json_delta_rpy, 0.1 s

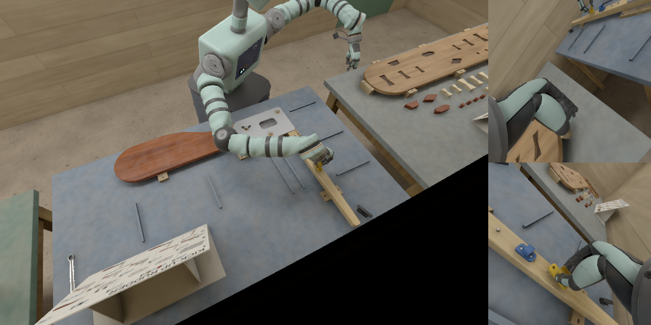R 631 -237 75, 0 0 -100, 54 84 0, 14, tips 18 25 104, 16 53 105, 4 51 104. L 503 309 113, 0 0 -100, -78 63 0, 0, tips 17 -37 68, 14 -40 105, 5 -36 62. Base. Camera 680 -773 845, -32 41 -85, 81 59 -3

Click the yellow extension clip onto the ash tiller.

{"right": {"position": {"x": 0.1, "y": 0.0, "z": -1.9}, "grip": 0.00, "thumb": {"thumb_x": -1.2, "thumb_y": 0.3, "thumb_z": 0.9}}, "left": {"grip": 0.01}}
